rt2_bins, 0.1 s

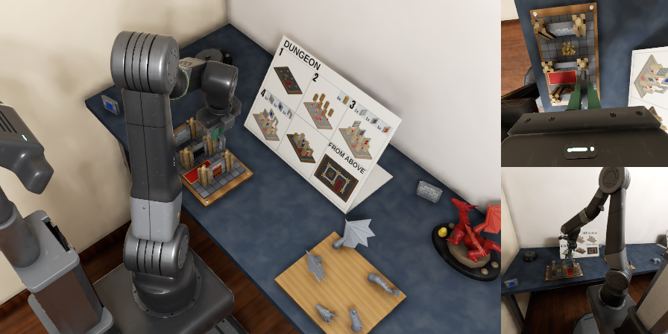R 402 217 124, 0 14 -99, 100 -1 0, 11. Base. Camera -191 -606 1271, 40 47 -79, 75 -66 -1

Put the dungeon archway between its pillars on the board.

0 128 128 126 128 128 128 255 128 128 128
